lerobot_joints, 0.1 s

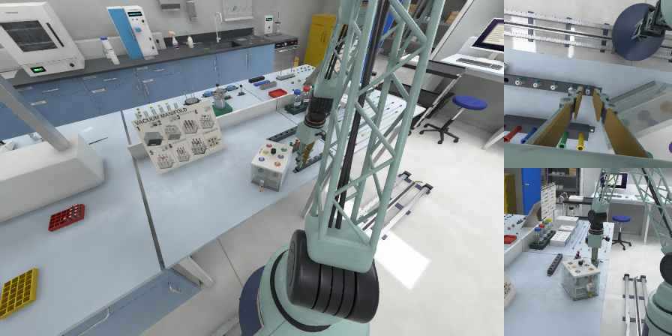R joints 45 34 129 0 18 -46, 445 -411 71, 0 0 -100, -1 100 0, 28. Torso joints 159. Base. Head -33 48. Camera 46 168 727, 57 -36 -74, -54 -84 0
{"j1.pos": 44.8, "j2.pos": 33.7, "j3.pos": 128.6, "j4.pos": 0.0, "j5.pos": 17.7, "j6.pos": -45.6, "grip.pos": 16, "t1.pos": 158.8, "forward.pos": 0.0, "left.pos": 0.0, "turn_left.pos": 0.0, "pan.pos": -32.5, "tilt.pos": 47.8}

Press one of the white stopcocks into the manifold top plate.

{"j1.pos": 44.9, "j2.pos": 35.1, "j3.pos": 129.0, "j4.pos": 0.0, "j5.pos": 15.9, "j6.pos": -45.7, "grip.pos": 16, "t1.pos": 158.6, "forward.pos": 0.0, "left.pos": 0.0, "turn_left.pos": 0.0, "pan.pos": -32.5, "tilt.pos": 47.8}
